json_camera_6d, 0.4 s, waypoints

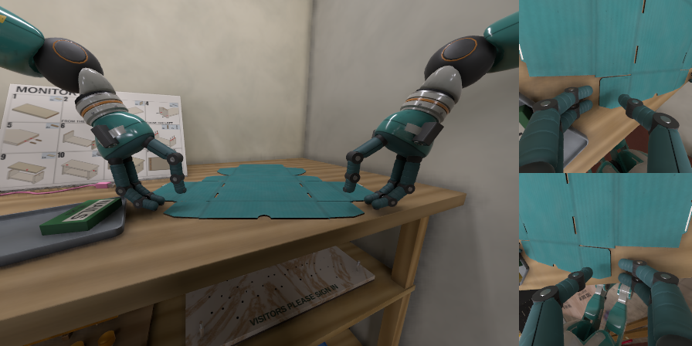R 187 34 311, -49 85 19, 87 48 12, 36, tips 0 -27 146, 12 26 146, -12 26 146. L -169 36 313, 50 84 21, 87 -48 -12, 36, tips 0 27 146, 12 -26 146, -12 -26 147. Base. Head -3 13. Camera 136, 0 -97 -23
{"right": {"position": [0.187, 0.034, 0.311], "rotation": [-0.012, -0.230, 0.973, 0.871, 0.476, 0.123], "gripper": 0.036, "thumb": [0.000, -0.027, 0.146], "index": [0.012, 0.026, 0.146], "middle": [-0.012, 0.026, 0.146]}, "left": {"position": [-0.169, 0.036, 0.313], "rotation": [-0.006, -0.242, 0.970, 0.868, -0.483, -0.115], "gripper": 0.036, "thumb": [0.000, 0.027, 0.146], "index": [0.012, -0.026, 0.146], "middle": [-0.012, -0.026, 0.147]}, "base": [0.000, 0.000, 0.000], "head": [-0.047, 0.229]}

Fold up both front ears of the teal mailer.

{"right": {"position": [0.186, 0.046, 0.313], "rotation": [-0.014, -0.226, 0.974, 0.872, 0.475, 0.123], "gripper": 0.036, "thumb": [0.000, -0.027, 0.146], "index": [0.012, 0.027, 0.147], "middle": [-0.012, 0.027, 0.147]}, "left": {"position": [-0.169, 0.044, 0.315], "rotation": [-0.006, -0.241, 0.970, 0.869, -0.482, -0.114], "gripper": 0.037, "thumb": [0.000, 0.027, 0.145], "index": [0.012, -0.026, 0.146], "middle": [-0.012, -0.027, 0.147]}, "base": [0.000, 0.000, 0.000], "head": [-0.047, 0.228]}
